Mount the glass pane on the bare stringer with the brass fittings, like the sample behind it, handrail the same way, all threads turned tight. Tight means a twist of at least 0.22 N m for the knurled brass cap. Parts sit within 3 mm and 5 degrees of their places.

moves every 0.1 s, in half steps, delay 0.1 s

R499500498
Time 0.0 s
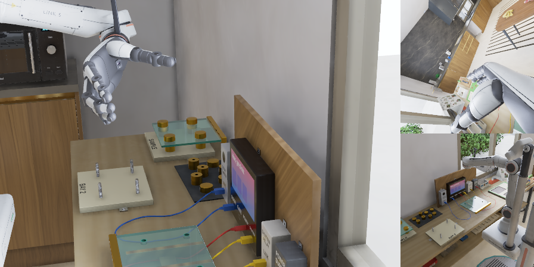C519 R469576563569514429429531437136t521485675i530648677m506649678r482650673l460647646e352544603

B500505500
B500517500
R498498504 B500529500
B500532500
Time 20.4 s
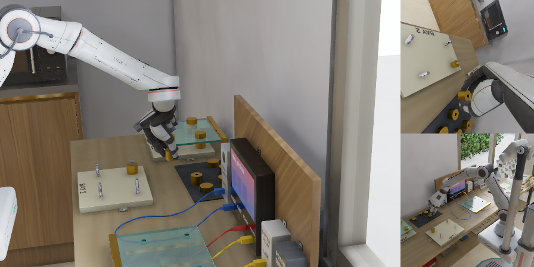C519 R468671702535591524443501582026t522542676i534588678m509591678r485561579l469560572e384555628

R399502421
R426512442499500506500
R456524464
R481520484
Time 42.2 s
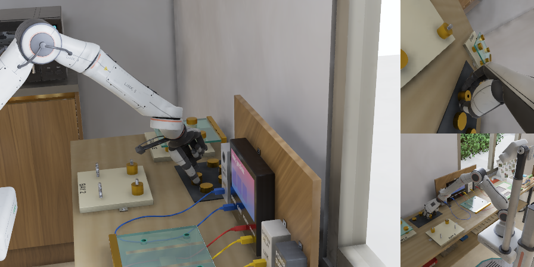C519 R492693711542591506486500599027t522542676i533589678m509591677r486557590l470556581e400570639

R499492498r500500496
R499466498r500501496l500501497
R497434499t501523493m500488496r500501496l500501497
R490406495500498500500t502526492i498487496m500487495r499501496l500501497
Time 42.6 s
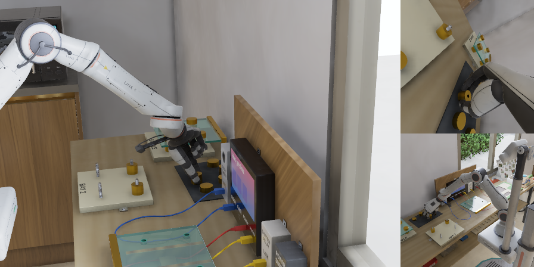C519 R492689711542591506486500599026t522542676i534588678m508591677r486557585l470557576e398567638

R476400489498494501500t502530490i497486495m500485494r499501496l500501497
R443422472498488501500t502531490i497485495
R404456456498478501500r500502498l500501498
R382482446499472503500l500501499
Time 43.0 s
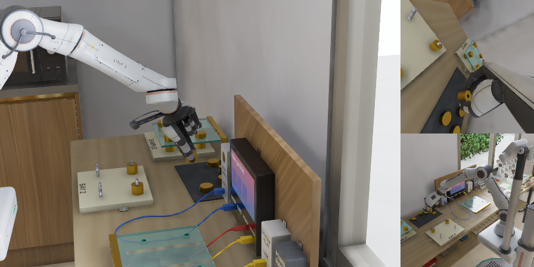C519 R483672707541591509479500598026t521542676i534588678m509591677r486558581l469559573e385557631

R376492445499472503500
R376500445499472503500m499484494r499502499
R376500445498470504500
R379500446497470507500
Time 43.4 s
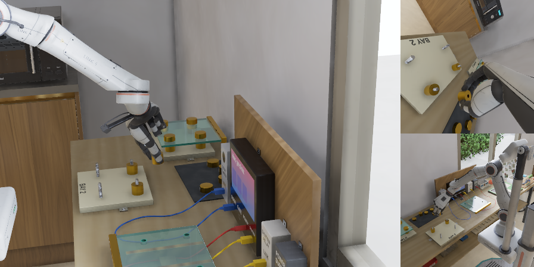C519 R457670696539591517459500591026t521542676i534588678m508591678r486561580l469560572e371549623

R376500445497470507500
R376500445499472506500
R387502450498474504500
R417514465498480504500
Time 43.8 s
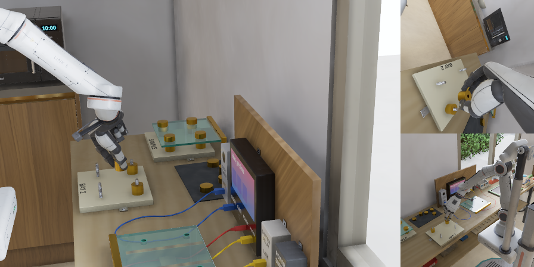C519 R431670685533591524441500581026t521542676i534588678m508590678r485561579l469560572e356545617

R450524477498488504500
R479520489
R493508497499498503500
hold
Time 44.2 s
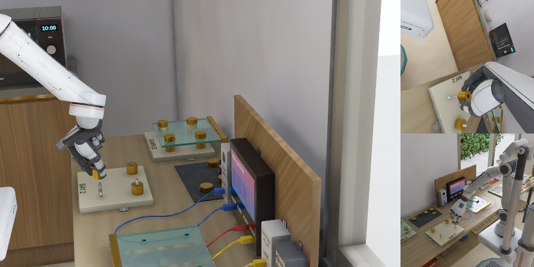C519 R421674681530592526435501576026t521542676i534588678m508590678r485561579l469560572e355545616

hold
hold
hold
hold
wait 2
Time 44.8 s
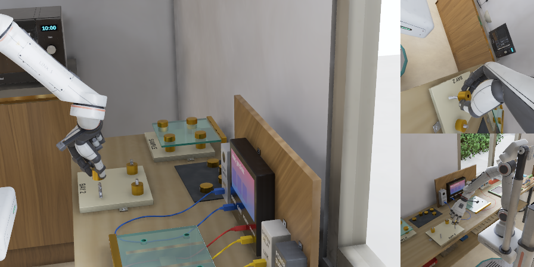C519 R421674681530592526434500576026t521542676i534588678m508590678r485561579l469560572e355545617

R500508496501500502500
R500520496503500501500
R501524497503500501500
R499518498
R499510498
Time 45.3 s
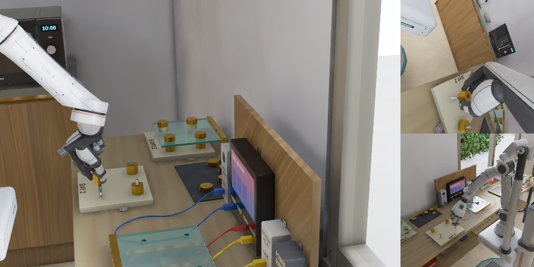C519 R421679681529592527434499575026t521542676i534588678m508590678r485561579l469560572e359545618

hold
hold
hold
R499522498
R499546498
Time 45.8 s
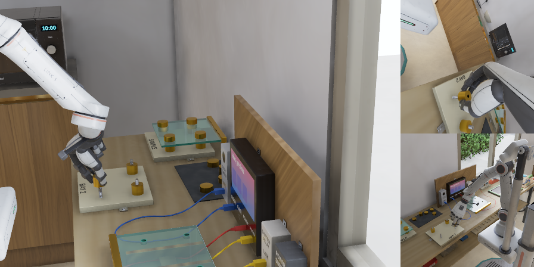C519 R421680681529592527434499575026t521542676i534588678m508590678r485561579l469560572e361546618

R499550498
R499534498
R498516497
hold
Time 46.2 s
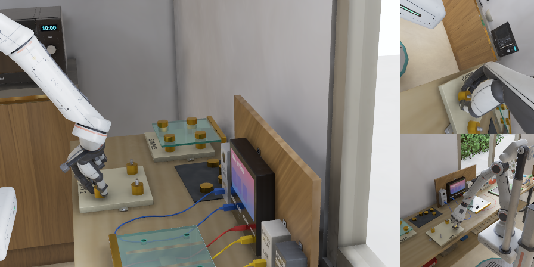C519 R421690681529592527434499575026t521542676i534588678m508590678r485561579l469560572e369548621

hold
hold
R497500499t501523493i498489497m500488495
Rt500508498i499496499m500496498
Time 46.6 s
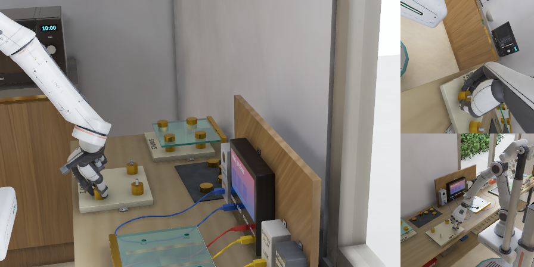C519 R421690681529592527434499575026t521542676i534588678m508591678r485561579l469560572e368548621

Rt500499500i500501500m500501500
Rt500499500i500501500m500501500
Rt501499500i500502500m500502500
Rt501499500i500503500m500502500
Rt501495500i500507500m500506500r500499502l500499502
